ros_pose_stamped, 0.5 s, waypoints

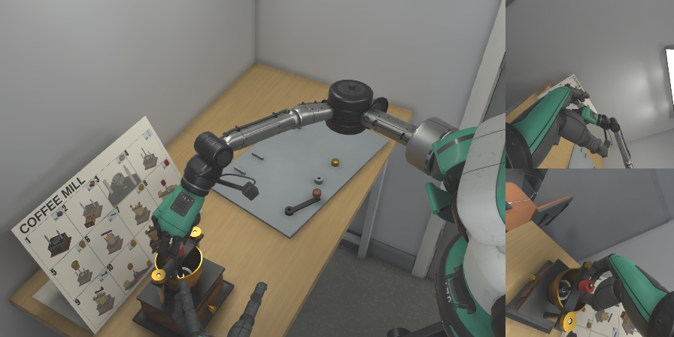R 609 -173 209, 21 -9 -97, 48 88 2, 18, tips 16 29 124, 24 63 125, 6 62 125, -10 43 56, -22 42 51. L 499 56 396, -4 -98 17, -99 6 12, 96, tips 15 12 123, 21 -106 124, 4 -106 125, -13 -107 122, -28 -104 102. Base. Camera 448 534 1096, 1 -73 -69, -100 -1 0
right_pose: {position: {x: 0.6091, y: -0.1730, z: 0.2094}, orientation: {x: 0.247, y: 0.962, z: -0.018, w: 0.112}}
right_gripper: {position: 0.0184}
right_thumb: {thumb_x: 0.0157, thumb_y: 0.0292, thumb_z: 0.1240}
right_index: {index_x: 0.0244, index_y: 0.0627, index_z: 0.1254}
right_middle: {middle_x: 0.0062, middle_y: 0.0624, middle_z: 0.1251}
right_ring: {ring_x: -0.0099, ring_y: 0.0431, ring_z: 0.0557}
right_little: {little_x: -0.0219, little_y: 0.0421, little_z: 0.0509}
left_pose: {position: {x: 0.4989, y: 0.0565, z: 0.3955}, orientation: {x: 0.471, y: -0.438, z: 0.496, w: 0.584}}
left_gripper: {position: 0.0960}
left_thumb: {thumb_x: 0.0151, thumb_y: 0.0120, thumb_z: 0.1231}
left_index: {index_x: 0.0211, index_y: -0.1056, index_z: 0.1242}
left_middle: {middle_x: 0.0040, middle_y: -0.1062, middle_z: 0.1253}
left_ring: {ring_x: -0.0126, ring_y: -0.1069, ring_z: 0.1215}
left_little: {little_x: -0.0281, little_y: -0.1044, little_z: 0.1022}
base: {forward: 0.0000, left: 0.0000, turn_left: 0.000}

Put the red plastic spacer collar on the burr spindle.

right_pose: {position: {x: 0.6095, y: -0.1730, z: 0.1958}, orientation: {x: 0.247, y: 0.962, z: -0.018, w: 0.118}}
right_gripper: {position: 0.0040}
right_thumb: {thumb_x: 0.0172, thumb_y: 0.0391, thumb_z: 0.1219}
right_index: {index_x: 0.0233, index_y: 0.0572, index_z: 0.1237}
right_middle: {middle_x: 0.0065, middle_y: 0.0579, middle_z: 0.1230}
right_ring: {ring_x: -0.0100, ring_y: 0.0433, ring_z: 0.0556}
right_little: {little_x: -0.0210, little_y: 0.0408, little_z: 0.0519}
left_pose: {position: {x: 0.4984, y: 0.0564, z: 0.3961}, orientation: {x: 0.472, y: -0.437, z: 0.496, w: 0.584}}
base: {forward: 0.0002, left: -0.0001, turn_left: 0.000}
